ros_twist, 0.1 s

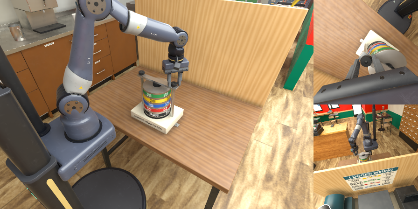R 444 -239 266, 0 0 -100, -77 64 1, 39. Base. Camera -225 -607 758, 63 45 -63, 57 -82 -1

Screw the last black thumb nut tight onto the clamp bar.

twist: {linear: {x: 0.000, y: 0.000, z: 0.000}, angular: {x: 0.00, y: 0.01, z: 2.17}}
gripper: {position: 0.039}
cmd_vel: {linear: {x: 0.000, y: 0.000}, angular: {z: 0.00}}
